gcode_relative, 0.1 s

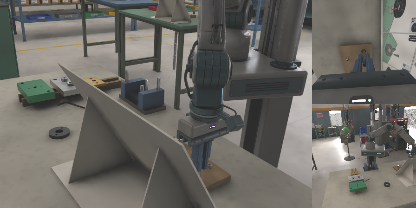R 367 525 882, 0 0 -100, 93 36 0, 9. Base. Camera 621 1087 1294, -23 -89 -40, -97 24 3

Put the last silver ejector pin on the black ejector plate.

G91 G1 X0.0 Y-0.8 Z16.9 A0.0 B0.0 C0.0 S0.0
